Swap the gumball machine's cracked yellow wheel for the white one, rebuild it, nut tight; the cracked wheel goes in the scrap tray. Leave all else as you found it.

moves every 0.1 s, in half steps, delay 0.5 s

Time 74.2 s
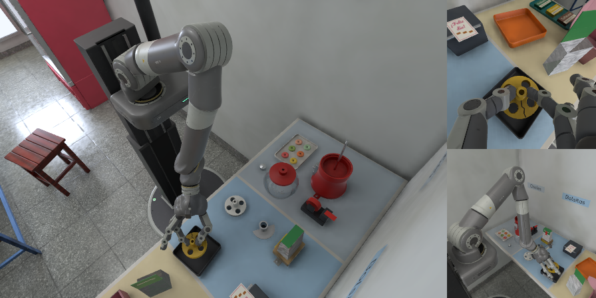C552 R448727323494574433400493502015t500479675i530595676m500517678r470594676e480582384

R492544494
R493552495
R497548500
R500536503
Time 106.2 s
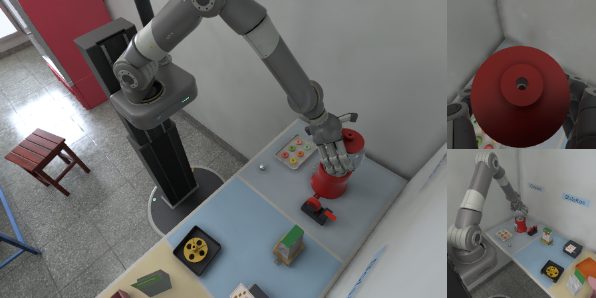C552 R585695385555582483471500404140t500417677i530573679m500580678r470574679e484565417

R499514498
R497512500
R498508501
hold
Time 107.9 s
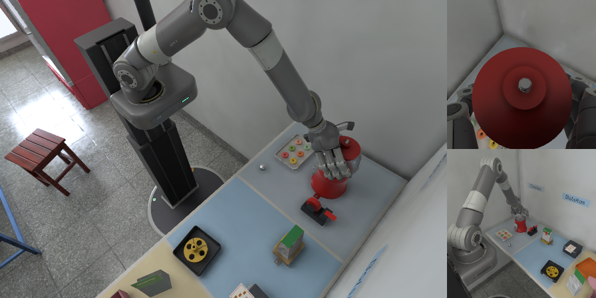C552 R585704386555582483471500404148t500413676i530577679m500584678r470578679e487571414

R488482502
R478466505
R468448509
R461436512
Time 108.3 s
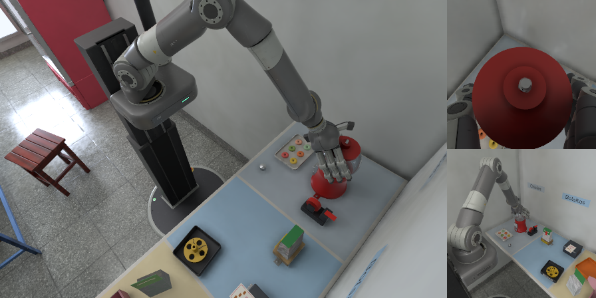C552 R585704386555582483471500404152t500407676i530589679m500591678r470590678e487571415

R458424512
R458418512
R464426510
R471444509
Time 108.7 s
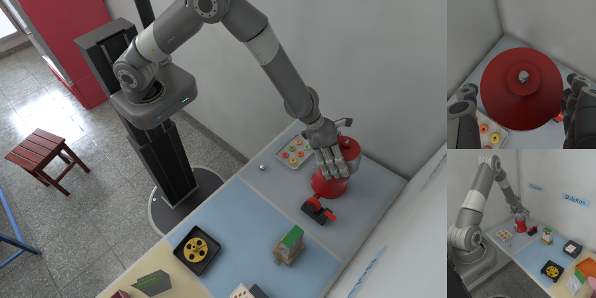C552 R581697387555581483471500404152t500407676i530590678m500590678r470591678e483564416

R484470503
hold
hold
R502500499
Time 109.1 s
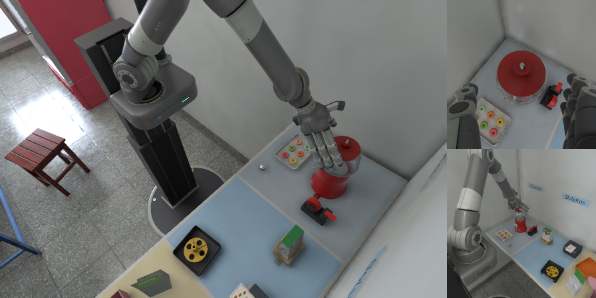C552 R572680390556581483471500404152t500407676i530590678m500590678r470591678e470551422

hold
Ri500502499r500502499
Ri500511495r500511495
Ri500521488r500517491
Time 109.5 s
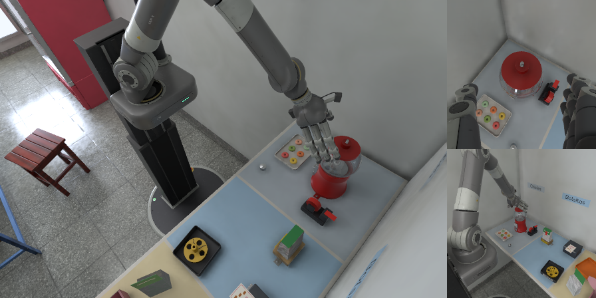C552 R570677390555582483471500404152t500407676i530590678m500590678r470591678e467548424

Ri500521488r500526484
Ri500516490
Ri500515489r500516489
Ri500512490r500510492
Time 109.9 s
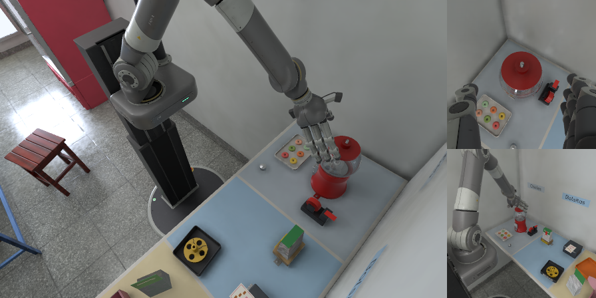C552 R570676390555582483471500404152t500407676i530593677m500590678r470594677e467548424

Rr500506495
hold
R498496501500496503500t500508500i500502499m500492500
R497490500500492506500t500512500m500488500
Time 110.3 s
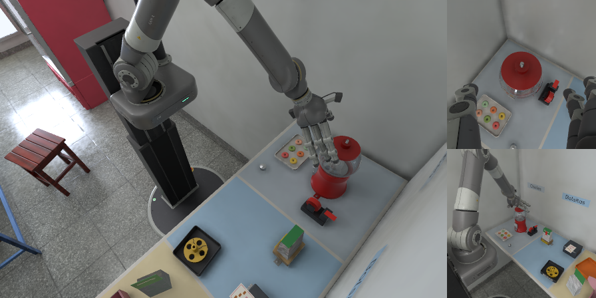C552 R570676390555582483471500404152t500407676i530616664m500590678r470619662e467548424

R491490502499488508500
R481498506499484511500t500509499m500491499
R469512510498482513500t500507499m500490499
R460530515498482513500t500507499m500490499
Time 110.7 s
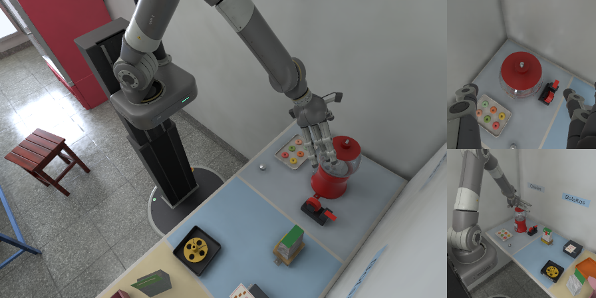C552 R570676390555582484472500404152t500409677i530625656m500588679r470625657e467548424

R455544518499482514500t500507500m500489500
R452550517499482514500t500507500m500488500
R455552518499484511500t500507500m500487500
R455552518498484513500t500508500m500488500
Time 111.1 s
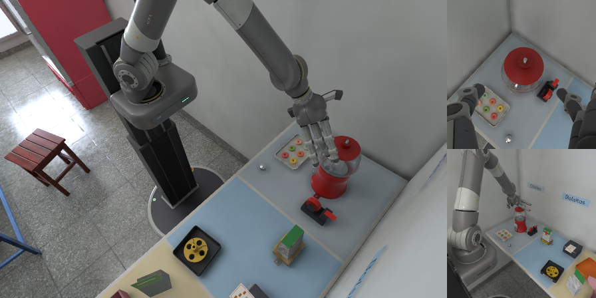C552 R566676392550586488483496402128t500422676i530625657m500573678r470625657e465547423

R455552518499482514500t500509500m500488500
R454552520499482514500t500509500m500488500
R453554516499482514500t500509500m500488500
R453554516498482513500t500509500m500488500
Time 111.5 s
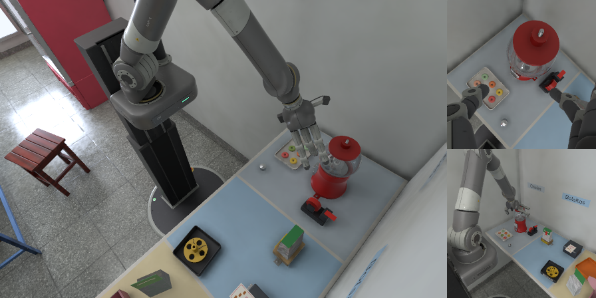C552 R556687396542590493497494400106t500430676i530625657m500559678r470625657e466548419

R455552518498484513500t500510500m500488500
R456552519499484511500t500510500m500495500
R455554518499486511500t500510500m500495500
R455554515499486511500t500511500m500497500
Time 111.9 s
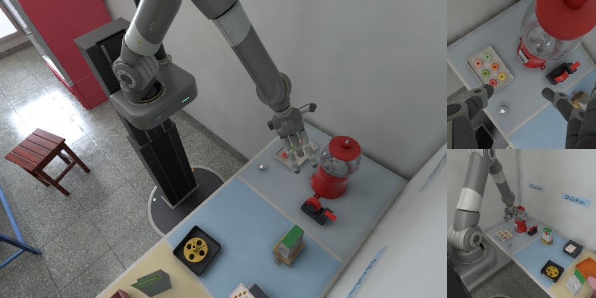C552 R546699400533594497511493401083t500439676i530625657m500545678r470625657e469551416

R456556516499486511500t500512500
R459556517498486510500t500512500
R462558517498484513500t500502499m500496499
R462560517497482515500t500505498i500497502m500489497r500497503
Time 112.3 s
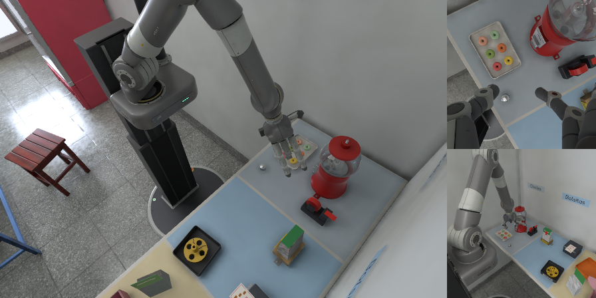C552 R536711404525597500524493403063t500449676i530625657m500536678r470625657e474556414

R468560512497480515500t500502500i500499500m500499500r500500499
R474558509497480515500t500508499i500499501m500493499r500498502
R481552508498480513500t500502501i500504496m500506502r500502498
R488544505498482513500t500502500i500504497
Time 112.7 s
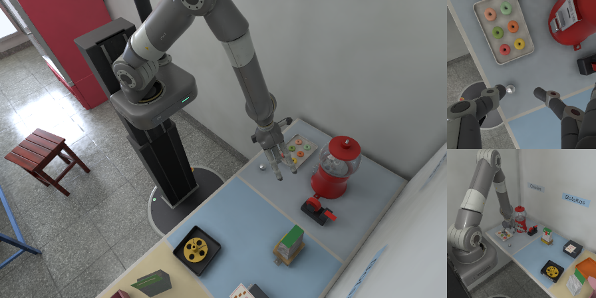C552 R526723408517599501536495407048t500461676i530625657m500532678r470625657e480563413

R494538502498486510500i500505496
R498534501500492506500r500502498
R500528500i500502498
R500522500
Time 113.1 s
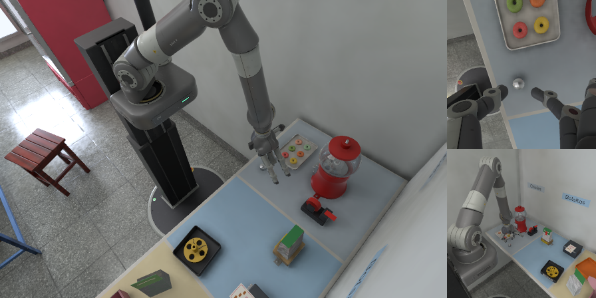C552 R520736410506600501550498413038t500465675i530621661m500527677r470624657e489572416

R498518501i500502498
R500514500
R502510499
hold
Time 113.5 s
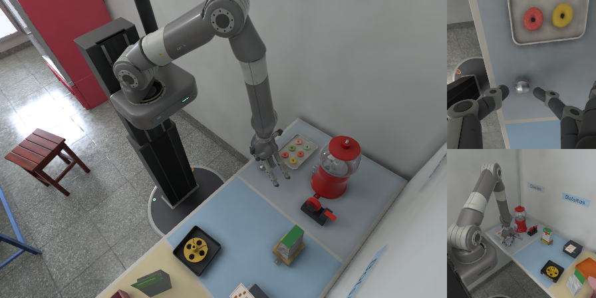C552 R519744411500600501556500417044t500465676i530624658m500532678r470622659e494579417

hold
hold
Rt500508500i500502498m500491500r500502498
Rt500511500m500488500
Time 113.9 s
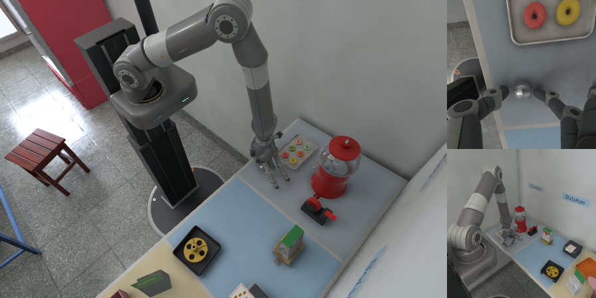C552 R519747411500600501556500417044t500465676i530623659m500532678r470622659e495582416

Rt500511501m500494500
Rt500505499i500501499m500492497r500502498
Rt500511496i500499501m500481493r500499501
Rt500517493i500495504m500469487r500495504
R500490500500498500500t500519492i500492506m500470487r500492506
R500470500500492500500t500520492i500491507m500470487r500492506
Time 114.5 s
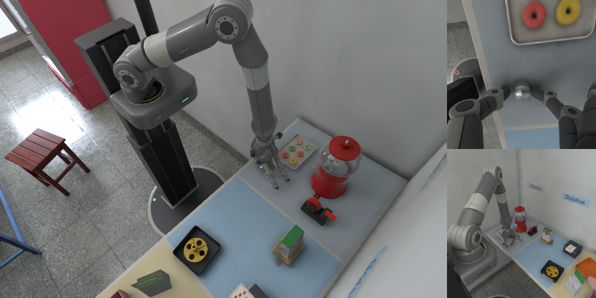C552 R519747411500600501556500417029t500472676i530622659m500524678r470622660e495582416

R500448500500480500500i500492506r500492506
R502426499500464500500i500492505r500492505e461440497
R505414496500450500500i500496503e450432490
R509408495498442501500i500497502e443432485
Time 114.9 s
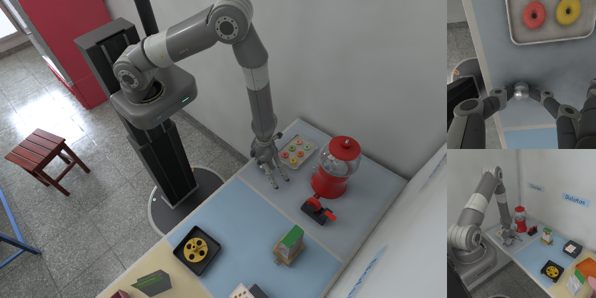C552 R519747411500600501556500417024t500474675i530618663m500521677r470618663e495582416

R515408493498440501500i500496502r500495503e443438483
R518414490501440502500i500499501r500493504e445448479
R522422489501440502500i500499501e451460476
R525428486501440502500i500498501
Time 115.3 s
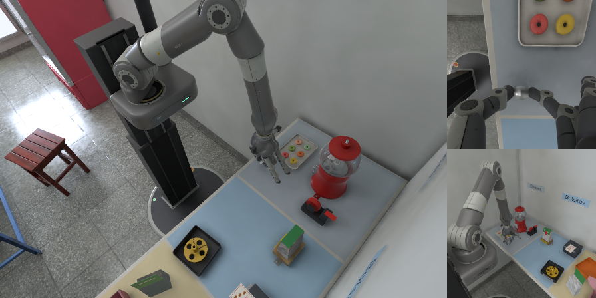C552 R520734410501600501572500431023t500475675i530608670m500521677r470608670e487569416

R531434487500440500500i500500499r500498501
R537440485500440500500
R543444482501438502500
R550444478501438502500
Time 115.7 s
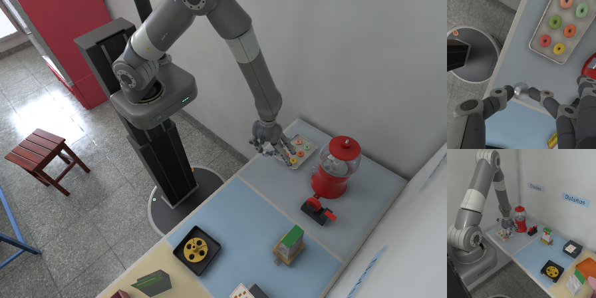C552 R523715409501600500596499470023t500475675i530606671m500521677r470601674e475557412

R557446478500440500500
R564446477500440500500
R576446475500440500500
R583448471500440500500
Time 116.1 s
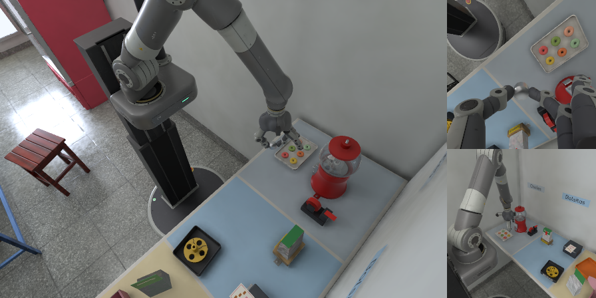C552 R530700406500600500599500517023t500475675i530601675m500521677r470599675e468554406

R588448470500438500500
R590450470499438498500
R589452472499440498500
R589454472499440498500
